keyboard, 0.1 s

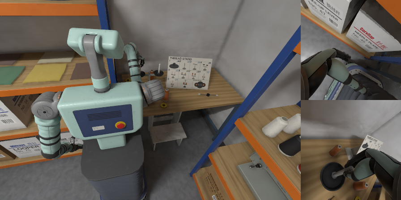R -52 634 1043, -2 100 1, 79 1 61, 6, tips 12 28 104, 20 46 106, 5 48 106. L -472 1153 569, 87 43 25, 49 -81 -32, 81, tips 13 10 103, 18 -89 104, 3 -89 105. Base. Camera 1657, 4 70 71, 100 -6 0

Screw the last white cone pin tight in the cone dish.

R> d1 q12 z2 thumb 1 -1 0 index 0 1 0 L> d1
